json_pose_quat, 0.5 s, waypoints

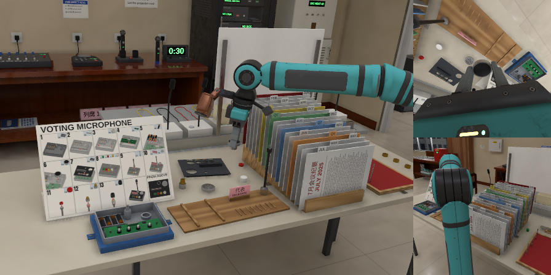R 307 653 245, 4 10 -99, -94 33 0, 40. Base. Camera -909 887 737, 92 -11 -37, -9 -99 7
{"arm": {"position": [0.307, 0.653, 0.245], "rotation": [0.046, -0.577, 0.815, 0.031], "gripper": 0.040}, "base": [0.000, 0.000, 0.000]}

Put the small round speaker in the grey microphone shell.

{"arm": {"position": [0.247, 0.840, 0.153], "rotation": [0.050, -0.571, 0.819, 0.035], "gripper": 0.034}}
